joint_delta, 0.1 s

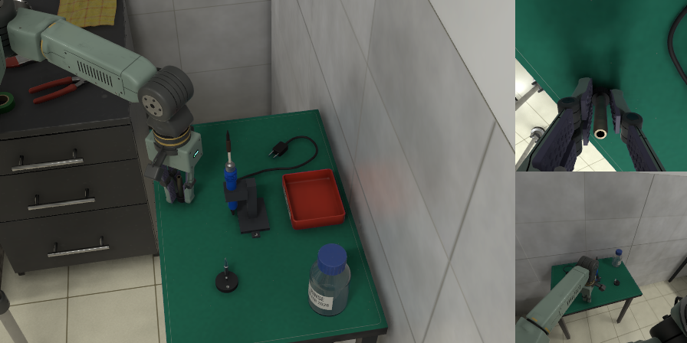R joints -96 87 96 133 97 88 81, 530 171 24, 0 0 -100, 87 -49 0, 19. Torso joints 510. Camera 619 -687 1020, 4 67 -74, 100 -8 -2

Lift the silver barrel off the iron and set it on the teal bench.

R500498505499505498500490
